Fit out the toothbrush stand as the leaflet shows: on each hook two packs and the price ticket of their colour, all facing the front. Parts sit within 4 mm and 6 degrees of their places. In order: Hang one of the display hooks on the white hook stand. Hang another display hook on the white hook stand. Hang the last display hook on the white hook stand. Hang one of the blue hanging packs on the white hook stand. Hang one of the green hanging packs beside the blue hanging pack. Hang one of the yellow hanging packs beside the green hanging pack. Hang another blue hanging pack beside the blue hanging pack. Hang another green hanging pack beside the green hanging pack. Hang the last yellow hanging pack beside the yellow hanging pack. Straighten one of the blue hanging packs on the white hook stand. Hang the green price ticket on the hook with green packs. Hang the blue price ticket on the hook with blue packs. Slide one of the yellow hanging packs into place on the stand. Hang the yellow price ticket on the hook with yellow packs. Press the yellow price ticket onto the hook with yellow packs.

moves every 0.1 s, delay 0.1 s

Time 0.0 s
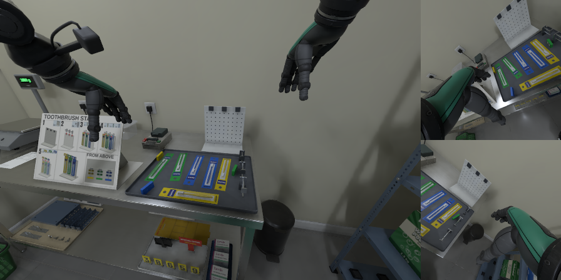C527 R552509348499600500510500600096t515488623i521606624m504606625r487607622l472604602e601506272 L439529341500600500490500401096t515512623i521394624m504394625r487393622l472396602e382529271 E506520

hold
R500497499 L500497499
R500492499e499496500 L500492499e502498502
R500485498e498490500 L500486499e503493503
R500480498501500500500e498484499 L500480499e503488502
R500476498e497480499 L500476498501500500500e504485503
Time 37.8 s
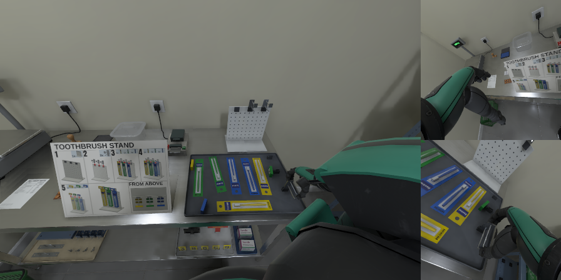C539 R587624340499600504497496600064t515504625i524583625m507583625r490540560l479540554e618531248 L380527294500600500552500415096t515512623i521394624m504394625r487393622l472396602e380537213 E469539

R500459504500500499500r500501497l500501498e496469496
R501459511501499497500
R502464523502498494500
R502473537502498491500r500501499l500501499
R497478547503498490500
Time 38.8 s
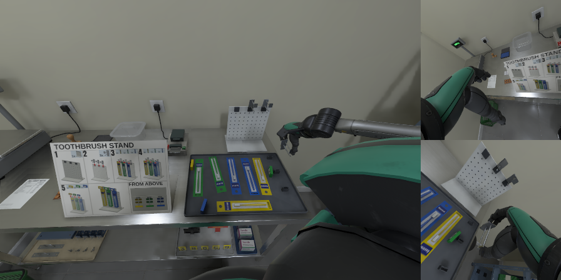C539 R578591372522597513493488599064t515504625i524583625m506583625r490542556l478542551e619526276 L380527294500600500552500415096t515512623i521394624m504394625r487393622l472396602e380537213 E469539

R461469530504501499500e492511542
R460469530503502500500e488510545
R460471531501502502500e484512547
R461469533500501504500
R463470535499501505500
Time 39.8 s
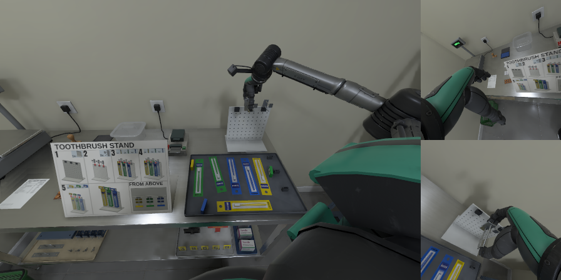C539 R542563412506600506498494600064t515504625i524583625m506583625r489543556l478542551e594535321 L380527294500600500552500415096t515512623i521394624m504394625r487393622l472396602e380537212 E469539

R490495543495499507500
R494506533498499504500
R498511522500499502500
R501511513
R503507507
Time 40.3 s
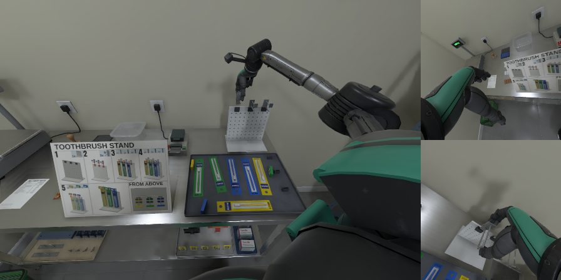C539 R538565427499600500496500600064t515504625i524583625m506583625r489543556l478542551e581536330 L380527294500600500552500415096t515512623i521394624m504394625r487393622l472396602e380537212 E469539

R502503503
hold
hold
R500503499500500499500
R499506499500500498500
R499509499
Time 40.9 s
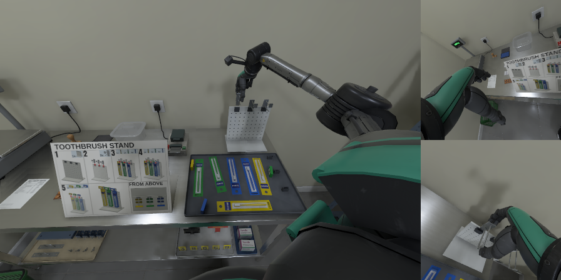C539 R539567428500600500496500600064t515504625i524583625m506583625r489543556l478542551e580536331 L380527294500600500552500415096t515512623i521394624m504394625r487393622l472396602e380537213 E469539

R499509500
R500508500t500523498e502499499
R500506500
hold
hold
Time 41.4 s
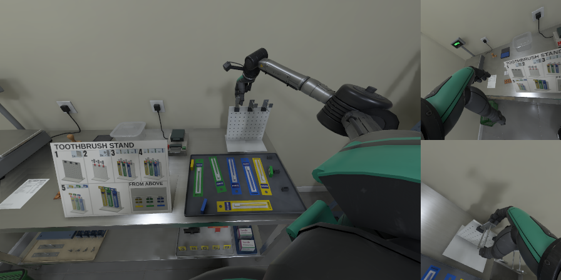C539 R538571428500600501496499600064t514504624i524584625m506584625r489543556l478542551e581537330 L380527294500600500552500415096t515512623i521394624m504394625r487393622l472396602e380537212 E469539

R500499499
hold
hold
R500501499
R500503500
R500506500
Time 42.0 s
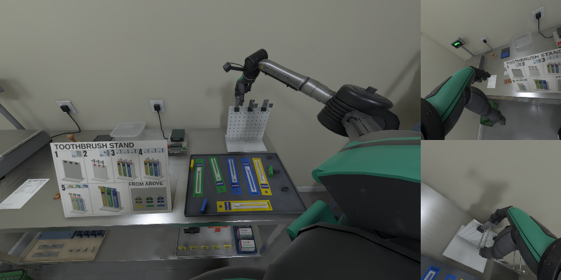C539 R538572428500600501496499600064t514504624i524584625m506584625r489543556l478542551e581537330 L380527294500600500552500415096t515512623i521394624m504394625r487393622l472396602e380537213 E469539

R500508500499500500500
R501507500
R500505500
hold
hold
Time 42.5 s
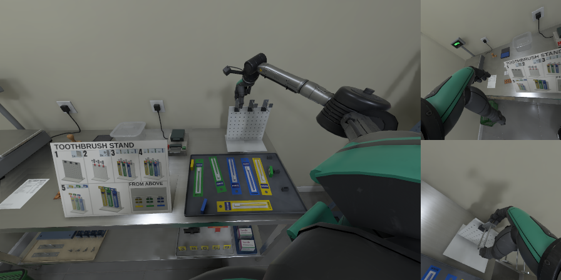C539 R538575428500600500496500600064t514504624i524583625m506584625r489543556l478542551e581538330 L380527294500600500552500415096t515512623i521394624m504394625r487393622l472396602e380537213 E469539

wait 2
Rt500512500i500494500m500495499
Rt500501500i500500501m500499500
Rt500499500i500501500m500501500
Rt500498500i500501500m500501500
Rt500498500i500502499m500502500
Rt500498500i500503500m500503500
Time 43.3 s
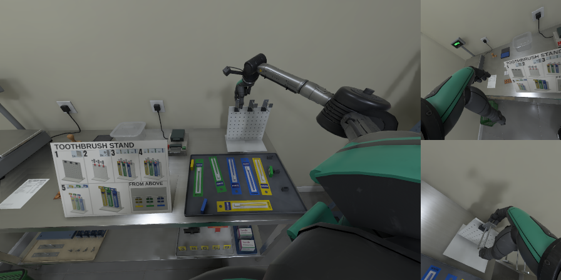C539 R538575428500600500496500600069t514501624i524586625m506585625r489543556l478542551e581538330 L380527294500600500552500415096t515512623i521394624m504394625r487393622l472396602e380537213 E469539

Rt500493500i500510500m500510500r500500503l500499502
Ri500510500m500510500r500499504l501497503
Rt501497500r500498507l501498505
Rt501501500l500499503
R500498500r500500504l500500502
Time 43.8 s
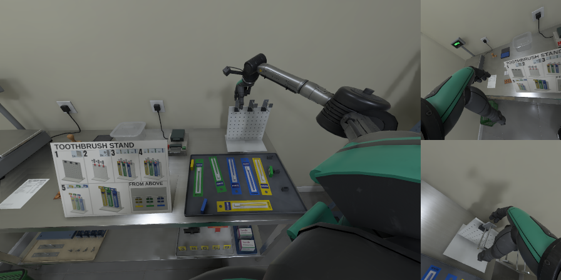C539 R538575428500600500496500600085t515496624i524596625m506596625r490541562l478539556e581538330 L380527294500600500552500415096t515512623i521394624m504394625r487393622l472396602e380537213 E469539

R500495500r500500502l500500502
R500489499r500500502
R500482498l501500502
R501477494r500500502l501500502
R501475487
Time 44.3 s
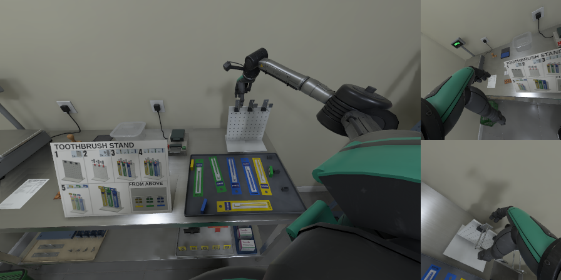C539 R538568427500600500496500600084t515497624i524596625m506596625r490541565l479539559e581536330 L380527294500600500552500415096t515512623i521394624m504394625r487393622l472396602e380537213 E469539

R501477484
R501482485
R500489490
hold
hold
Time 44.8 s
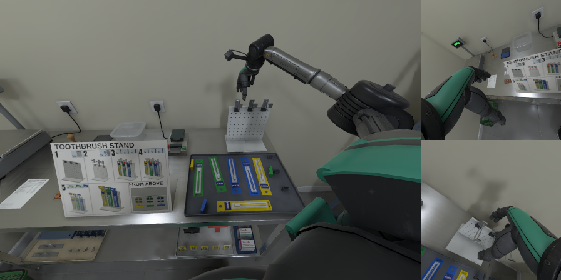C539 R539560421500600500496500600084t515497624i524596625m506596625r490541566l479539559e585534328 L380527294500600500552500415096t515512623i521394624m504394625r487393622l472396602e380537213 E469539

hold
hold
R501500491500504500500t500503500i500496500m500497500
R503502481500508500500t500509500i500491500m500491500
R505505468500514500500t500512500i500487500m500487500
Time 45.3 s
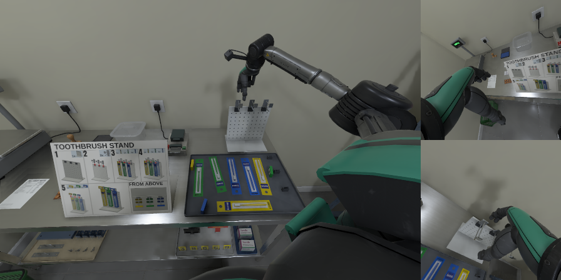C539 R539561418500600500502500600077t515500624i524592625m506593625r490541566l479539559e587534326 L380527294500600500552500415096t515512623i521394624m504394625r487393622l472396602e380537212 E469539

R507508459500520501500t500512500i500487500m500488500
R507515457500523500500t500512500i500487500m500488500
R507522461499524500500t500511500i500488500m500488500
R507529467499525500500t500510500i500495500m500494500
R507534472499525500500t500502500i500496500m500496500
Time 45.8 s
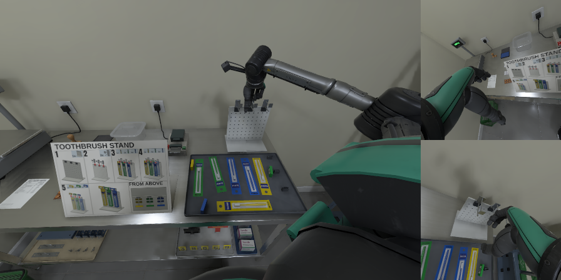C539 R542570398500600501541499591041t515518624i524574625m506574625r490541566l479539559e597535320 L380527294500600500552500415096t515512623i521394624m504394625r487393622l472396602e380537213 E469539

R507538476499525500500t500502500m500498500
R507540478499525500500i500499500m500499500
R506541479499525500500t500508499i500496500m500496500r500500498l500500499
R506542480499525500500t500501500i500500501m501500500r500499500l500500501
R506543482500525500500t500508498i500496499m500496499r500500499l500500499
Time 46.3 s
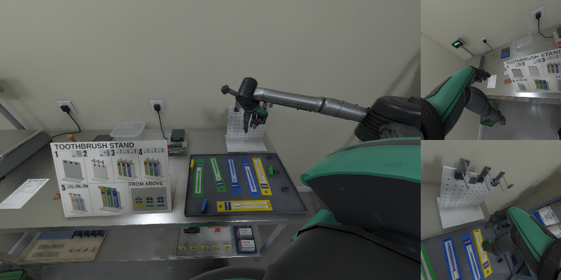C539 R546591386499600501577500563033t515523624i524571626m506571625r490541565l479539559e596539320 L380527294500600500552500415096t515512623i521394624m504394625r487393622l472396602e380537213 E469539

R507544483500525500500t500499500i500501500m500501500r500500501l500500501
R507545484500525500500
R507545484499524500500e490509507
R506545484499524500500e489510507
R505543486500523500500
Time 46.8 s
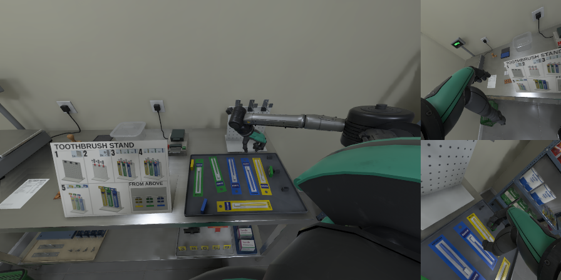C539 R549615377499600501597500523034t515523624i524571625m506572625r490540566l478539560e591545323 L380527294500600500552500415096t515512623i521394624m504394625r487393622l472396602e380537213 E469539

R504541488500518500500
R503536492500512500500
R502525496500506500500
R501515498
R500507499
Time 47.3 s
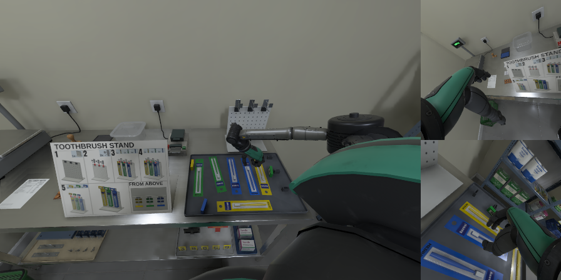C539 R551632374500600501600500503034t515522624i524571625m506572625r490540566l478539560e586551325 L380527294500600500552500415096t515512623i521394624m504394625r487393622l472396602e380537213 E469539

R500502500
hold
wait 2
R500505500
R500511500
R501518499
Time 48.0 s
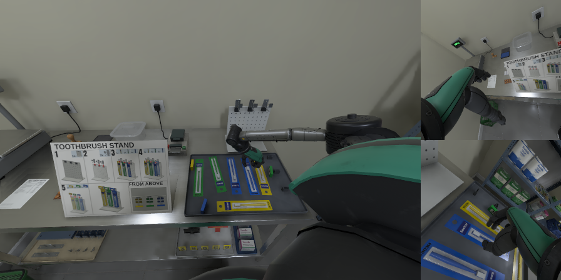C539 R551634374500600501600500504034t515522624i524571625m506572625r490540566l478539560e586552325 L380527294500600500552500415096t515512623i521394624m504394625r487393622l472396602e380537213 E469539

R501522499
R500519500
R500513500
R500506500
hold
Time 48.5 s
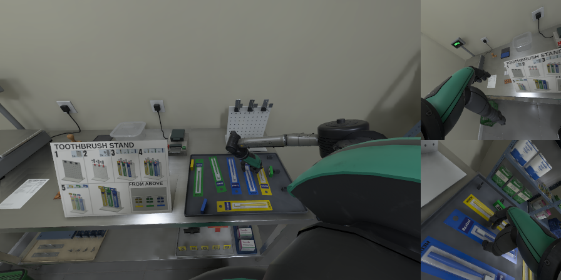C539 R551643374500600501600500504034t515522624i524571625m506572625r490540566l478539560e583555326 L380527294500600500552500415096t515512623i521394624m504394625r487393622l472396602e380537213 E469539

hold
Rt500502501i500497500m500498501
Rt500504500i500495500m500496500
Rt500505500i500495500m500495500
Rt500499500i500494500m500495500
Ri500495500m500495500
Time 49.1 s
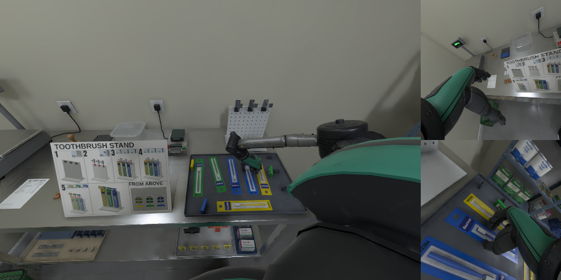C539 R551643374500600501600500504027t515525624i524567626m506568625r490540566l478539560e583555326 L380527294500600500552500415096t515512623i521394624m504394625r487393622l472396602e380537213 E469539

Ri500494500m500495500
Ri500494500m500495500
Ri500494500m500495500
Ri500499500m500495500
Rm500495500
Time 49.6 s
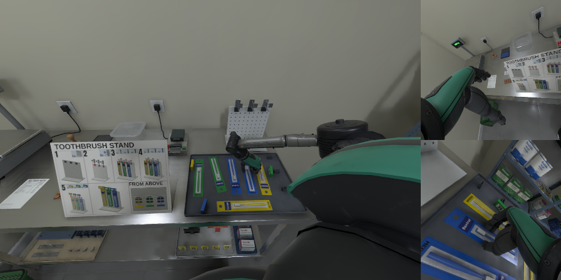C539 R551643374500600501600500504024t515521625i524560626m506560625r490540566l478539560e583555326 L380527294500600500552500415096t515512623i521394624m504394625r487393622l472396602e380537213 E469539

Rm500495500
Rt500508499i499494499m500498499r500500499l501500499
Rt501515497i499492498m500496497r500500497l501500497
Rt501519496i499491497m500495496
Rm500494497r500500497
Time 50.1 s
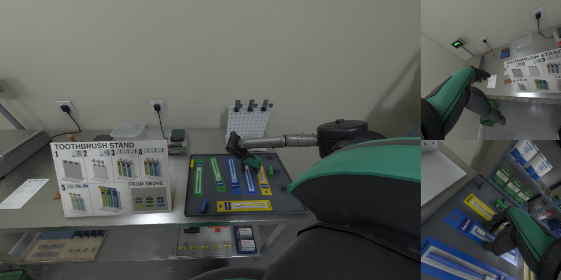C539 R551643374500600501600500504022t515522625i524559626m506558625r490540565l479539558e583555326 L380527294500600500552500415096t515512623i521394624m504394625r487393622l472396602e380537213 E469539

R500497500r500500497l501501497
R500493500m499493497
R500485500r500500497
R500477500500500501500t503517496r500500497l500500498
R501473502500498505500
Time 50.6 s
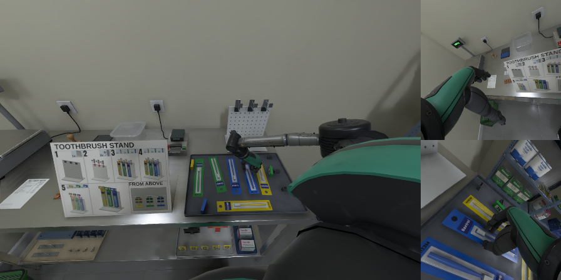C539 R551638374499600501600501504021t514522625i525558626m506559625r490540561l479540555e585553325 L380527294500600500552500415096t515512623i521394624m504394625r487393622l472396602e380537213 E469539

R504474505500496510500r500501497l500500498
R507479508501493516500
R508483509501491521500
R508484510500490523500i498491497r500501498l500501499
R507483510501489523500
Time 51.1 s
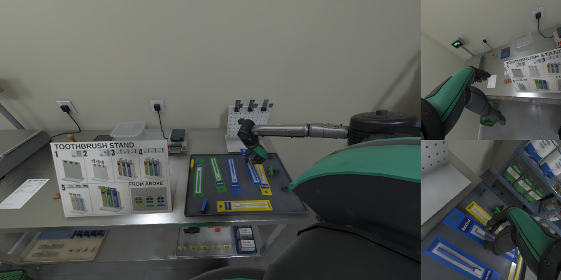C539 R553627377474596501595526515021t515523624i525559626m506559625r490541557l479540552e599543317 L380527294500600500552500415096t515512623i521394624m504394625r487393622l472396602e380537213 E469539

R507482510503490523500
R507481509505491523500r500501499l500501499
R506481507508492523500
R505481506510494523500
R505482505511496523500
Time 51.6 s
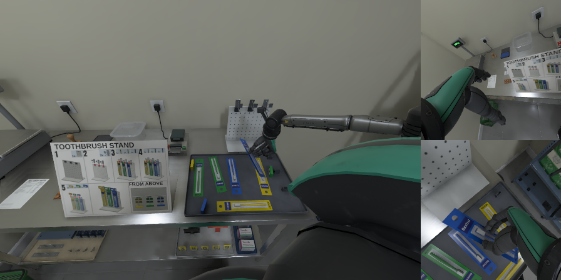C539 R554616382437578501574559534021t515523624i524559626m506559625r490542556l478542551e609533304 L380527294500600500552500415096t515512623i521394624m504394625r487393622l472396602e380537213 E469539

R505484505511497522500
R505487504514500520500
R504489504517503519500
R504493504518506517500e508498482
R504495505519508515500
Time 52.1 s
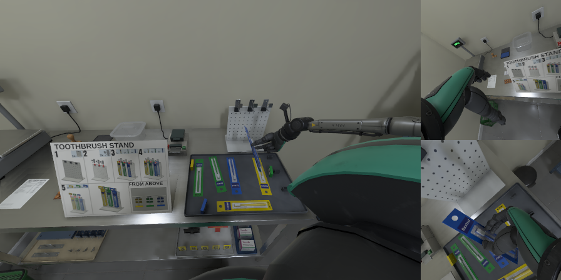C539 R555608385414548517549570552021t515523624i524559626m506559625r490543556l478542551e614528294 L380527294500600500552500415096t515512623i521394624m504394625r487393622l472396602e380537213 E469539

R505497505519511512500
R506497506519513509500
R507496507519515506500
R507495508519516504500
R509493509518517501500
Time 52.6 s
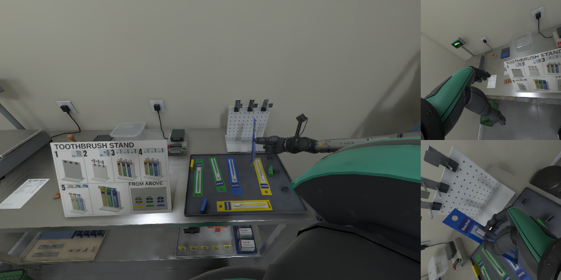C539 R558605390415522548551558564021t515523624i524559626m506559625r490543556l478542551e614527294 L380527294500600500552500415096t515512623i521394624m504394625r487393622l472396602e380537213 E469539

R510490510518517500500
R511489510517519498500
R511490510515520496500
R512491511514520494500
R511493512514521493500
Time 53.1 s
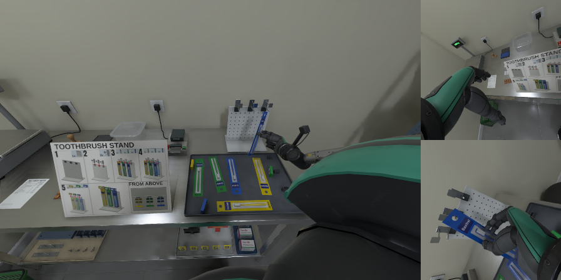C539 R565599396436506577573536558021t515523624i524559626m506559625r490543556l478542551e612531300 L380527294500600500552500415096t515512623i521394624m504394625r487393622l472396602e380537213 E469539

R511497512512521493500
R510501513510521492500
R510506512508522491500
R509511512506522490500
R508514513505522490500
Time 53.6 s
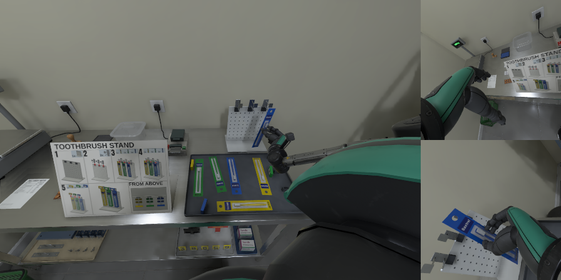C539 R573600402470498595594514530021t515523624i524559626m506559625r490543556l478542551e603544311 L380527294500600500552500415096t515512623i521394624m504394625r487393622l472396602e380537213 E469539

R506515515504520491500
R504512518503515494500t503516497i497490497
R502507521502509496500
R500502518501504498500e484508511
R499501513
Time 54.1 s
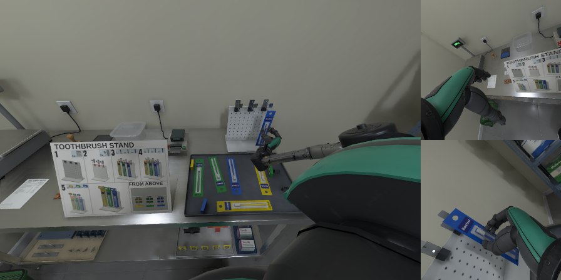C539 R576606411496494600600501504021t516522625i523559626m506558625r490543556l478542551e592554320 L380527294500600500552500415096t515512623i521394624m504394625r487393622l472396602e380537212 E469539

R500499507
hold
hold
hold
R500500501501501499500
R502500502502501498500
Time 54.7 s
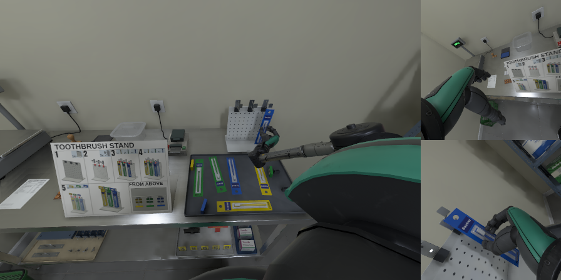C539 R576606414496494600600501504021t516522625i523559626m506558625r490543556l478542551e590555321 L380527294500600500552500415096t515512623i521394624m504394625r487393622l472396602e380537212 E469539

R503501503503502497500
R504501505503502496500
R502501508502501497500
R501501510501501498500
R500501512t501517496i499490496m500494497
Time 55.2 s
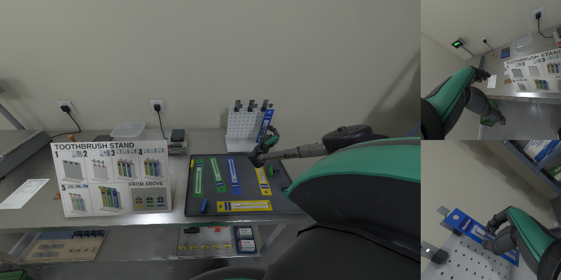C539 R578606417498490599600495501021t516522625i523559626m506558625r490543556l478542551e586558322 L380527294500600500552500415096t515512623i521394624m504394625r487393622l472396602e380537212 E469539

R500501514
R500500518
R500499520
R499499518
R499499515
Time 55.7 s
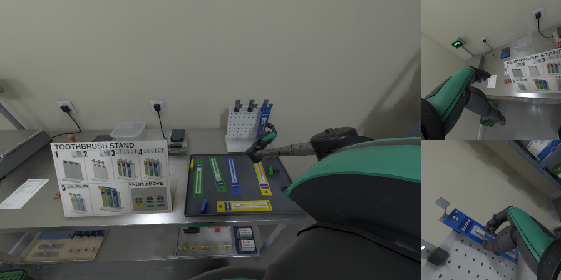C539 R578607426499490599600495501021t515522625i524558626m507559625r490543556l478542551e580561325 L380527294500600500552500415096t515512623i521394624m504394625r487393622l472396602e380537212 E469539

R500501510
R500503505
R500503502
R500502500
hold
